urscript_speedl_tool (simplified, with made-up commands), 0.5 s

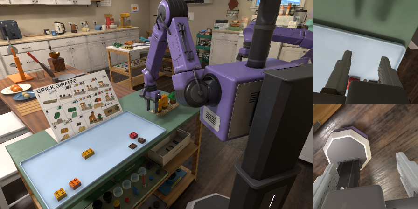R 502 327 1049, 0 100 0, 94 0 33, 94. L -35 507 909, 0 100 0, 78 0 -62, 45. Base. Camera 618, -1 46 89, 100 2 0

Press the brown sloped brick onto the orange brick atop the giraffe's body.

right: speedl(in_tool([0.000, 0.000, 0.000, 0.00, 0.00, 0.00]), a=5)
right: rq_move(0)
left: speedl(in_tool([-0.202, 0.061, 0.065, -0.01, 0.00, -0.04]), a=5)
left: rq_move(134)
set_base([0.000, 0.000, 0.000])
